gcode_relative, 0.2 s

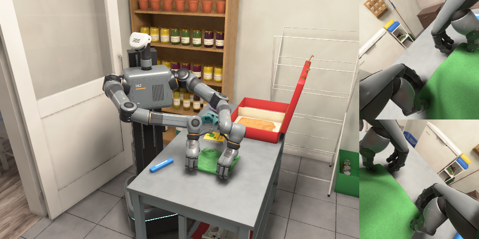R 590 136 832, -16 7 -98, 88 -44 -18, 39, tips 17 19 123, 26 75 124, 6 75 125, -15 74 121. L 696 257 833, -10 13 -99, -57 80 17, 39, tips 17 -19 124, 26 -74 125, 6 -75 125, -15 -75 121. Base. Camera 1856 -284 1748, -87 23 -44, 27 96 -2

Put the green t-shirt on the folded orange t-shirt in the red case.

T1 G91 G1 X-0.1 Y0.5 Z-4.4 A0.0 B0.0 C0.0 S39.3
T2 G91 G1 X-0.2 Y0.2 Z-3.9 A0.0 B0.0 C0.0 S39.4
